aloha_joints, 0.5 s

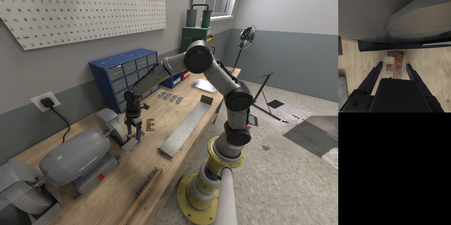R joints -24 19 23 87 15 45 -69, 419 230 14, 3 21 -98, 99 -13 0, 67. Camera 49 431 514, 44 -61 -66, -82 -58 0
[-0.411, 0.340, 0.407, 1.516, 0.258, 0.784, -1.202, 0.84]

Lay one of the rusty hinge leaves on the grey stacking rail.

[-0.412, 0.340, 0.407, 1.516, 0.256, 0.784, -1.200, 0.35]
